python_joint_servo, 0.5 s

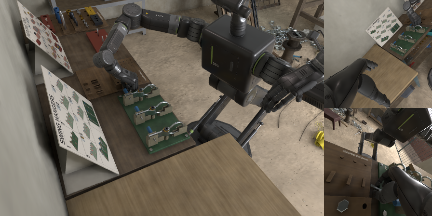R joints 115 50 -115 85 135 -93 -115, 451 -273 7, 0 0 -100, -80 60 0, 5, tips 15 32 124, 16 61 125, 7 43 75, -10 40 66, -22 39 60. L joints 127 81 -55 108 114 -108 12, 326 366 311, 0 0 -100, -87 49 0, 96, tips 15 12 123, 21 -106 124, 4 -106 125, -13 -107 122, -28 -104 102. Torso joints 172. Base. Camera 999 546 861, -48 -52 -71, -75 67 2
right.servo_j([2.009, 0.872, -2.008, 1.478, 2.357, -1.620, -2.003])
right.gripper.move(0.005)
right.move_thumb(0.015, 0.032, 0.124)
right.move_index(0.016, 0.061, 0.125)
right.move_middle(0.007, 0.043, 0.075)
right.move_ring(-0.010, 0.040, 0.066)
right.move_little(-0.022, 0.039, 0.060)
left.servo_j([2.219, 1.408, -0.957, 1.892, 1.997, -1.893, 0.202])
left.gripper.move(0.096)
left.move_thumb(0.015, 0.012, 0.123)
left.move_index(0.021, -0.106, 0.124)
left.move_middle(0.004, -0.106, 0.125)
left.move_ring(-0.013, -0.107, 0.122)
left.move_little(-0.028, -0.104, 0.102)
torso.move(0.172)
base.move(0.000, 0.000, 0.000)

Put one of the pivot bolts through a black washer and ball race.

right.servo_j([2.009, 0.872, -2.007, 1.478, 2.357, -1.619, -2.004])
right.gripper.move(0.000)
right.move_thumb(0.015, 0.037, 0.124)
right.move_index(0.016, 0.057, 0.125)
right.move_middle(0.006, 0.043, 0.075)
right.move_ring(-0.010, 0.041, 0.066)
right.move_little(-0.021, 0.039, 0.060)
left.servo_j([2.219, 1.406, -0.957, 1.891, 1.996, -1.893, 0.201])
